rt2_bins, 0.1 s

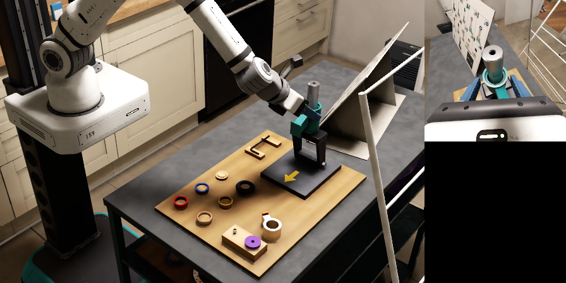R 640 318 213, 24 71 -66, 95 -32 1, 67. Base. Camera 1266 -724 969, -55 60 -58, 74 67 -2

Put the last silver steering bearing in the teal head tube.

0 127 115 133 127 128 124 117 128 128 128
